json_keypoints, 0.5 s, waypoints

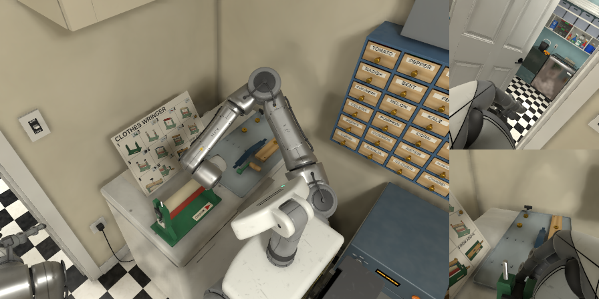R 509 -167 189, 52 4 -85, 5 -100 -1, 25, tips 15 30 134, 26 70 136, 7 71 135, -11 46 60. L 605 422 376, 62 -65 -44, -69 -72 7, 104, tips 9 10 133, 25 -112 135, 6 -113 135, -11 -113 131. Base. Camera -74 335 1124, 47 -49 -73, -71 -70 1
{"right": {"points": [447.0, -171.7, 291.2, 508.2, -145.0, 189.0, 510.3, -189.5, 188.4], "thumb": [15.2, 29.9, 134.0], "index": [25.5, 70.4, 135.6], "middle": [7.3, 71.0, 135.4], "ring": [-10.7, 46.2, 60.1]}, "left": {"points": [530.6, 499.2, 428.7, 562.5, 377.3, 380.3, 648.3, 465.9, 371.6], "thumb": [8.8, 9.9, 133.1], "index": [24.9, -112.4, 134.9], "middle": [6.5, -112.6, 135.3], "ring": [-11.4, -113.2, 131.3]}, "base": [0.0, 0.0, 0.000]}

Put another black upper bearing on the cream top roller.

{"right": {"points": [446.6, -171.9, 290.8, 507.7, -143.2, 188.7, 510.1, -191.3, 188.0], "thumb": [15.2, 28.9, 134.0], "index": [25.5, 71.4, 135.6], "middle": [7.3, 73.4, 135.7], "ring": [-10.6, 46.3, 60.0]}, "left": {"points": [530.5, 499.3, 428.6, 562.4, 377.4, 380.2, 648.2, 466.1, 371.6], "middle": [6.5, -112.5, 135.3]}, "base": [0.1, -0.1, 0.000]}
